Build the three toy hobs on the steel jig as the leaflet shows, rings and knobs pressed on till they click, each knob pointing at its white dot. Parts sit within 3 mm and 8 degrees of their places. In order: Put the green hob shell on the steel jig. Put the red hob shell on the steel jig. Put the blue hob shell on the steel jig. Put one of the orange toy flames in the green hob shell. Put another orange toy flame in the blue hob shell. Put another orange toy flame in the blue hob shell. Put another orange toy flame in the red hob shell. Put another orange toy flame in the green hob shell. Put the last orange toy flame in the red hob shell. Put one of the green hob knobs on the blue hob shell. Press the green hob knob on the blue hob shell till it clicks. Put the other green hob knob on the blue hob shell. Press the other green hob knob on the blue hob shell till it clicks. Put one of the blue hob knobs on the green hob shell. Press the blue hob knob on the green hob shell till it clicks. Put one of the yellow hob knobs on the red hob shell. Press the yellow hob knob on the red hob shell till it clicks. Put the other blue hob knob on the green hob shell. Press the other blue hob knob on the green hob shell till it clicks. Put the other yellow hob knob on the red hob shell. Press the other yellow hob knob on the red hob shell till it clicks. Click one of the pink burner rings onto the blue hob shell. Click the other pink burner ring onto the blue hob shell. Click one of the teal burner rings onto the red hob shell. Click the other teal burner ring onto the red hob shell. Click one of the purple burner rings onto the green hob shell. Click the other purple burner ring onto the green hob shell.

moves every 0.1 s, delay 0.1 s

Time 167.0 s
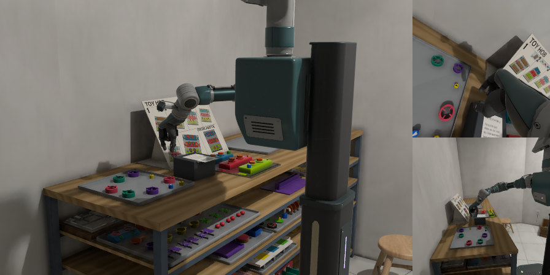C511 R458586657501600500437501577015t515526624i515568626m507543574r490540566l479539560e558535661

R467533492501513501500
R479536495501511501500
R491532497500507500500
R497521498500504500500
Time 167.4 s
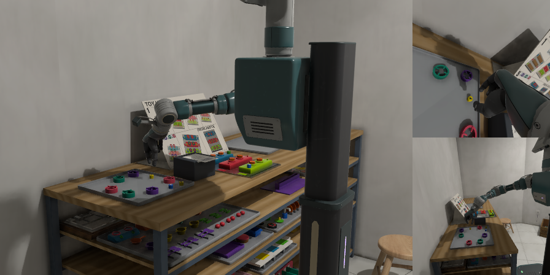C511 R445599655501600500451500587015t515526624i515568626m507543574r490540566l479539560e539542655

R500510498
hold
hold
hold
R501507499
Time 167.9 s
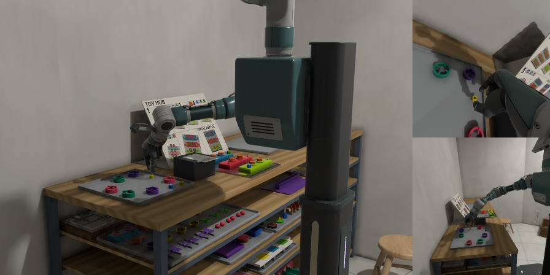C511 R445604655501600500453500588015t515526624i515568626m507543574r490540566l479539560e537545653

R502513500
R502515499
R501512499
R500508498
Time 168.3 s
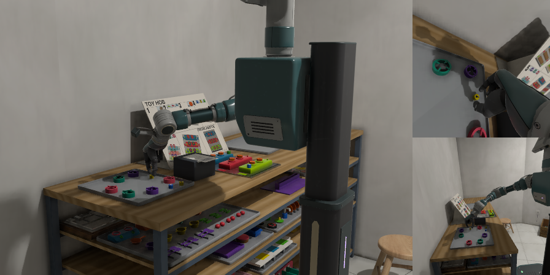C511 R445608655501600500453501588015t515526624i515568626m507543574r490540566l479539560e538547653

hold
hold
hold
Rt500503501i501494500
hold
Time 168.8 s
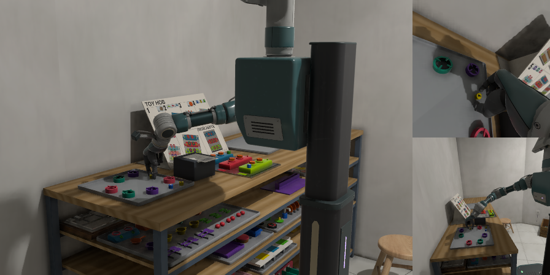C511 R445610655500600500453500588015t515526624i515567626m507543574r490540566l479539560e537548652

Rt500504500i501493499
Rt500506500i501493500
Ri500495500
Rt500505500i500495500
